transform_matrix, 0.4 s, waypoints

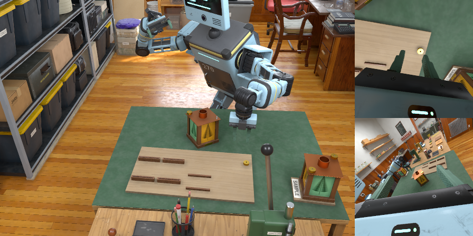R 405 -139 415, 48 87 -7, 81 -47 -35, 110. L 537 567 134, 0 0 -100, -60 80 0, 44. Base. Camera 1524 1306 1028, -54 -64 -54, -75 66 -2
right matrix: 0.342 0.807 0.482 0.405 -0.116 -0.473 0.873 -0.139 0.933 -0.354 -0.068 0.415; gripper: 0.110
left matrix: -0.802 -0.597 -0.001 0.537 -0.597 0.802 -0.001 0.567 0.001 0.000 -1.000 0.134; gripper: 0.044
base: 0.000 0.000 0.000

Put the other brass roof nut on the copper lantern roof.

right matrix: 0.342 0.807 0.482 0.405 -0.116 -0.473 0.874 -0.139 0.933 -0.354 -0.068 0.415
left matrix: -0.616 -0.788 0.000 0.538 -0.788 0.616 0.004 0.609 -0.003 0.003 -1.000 0.063
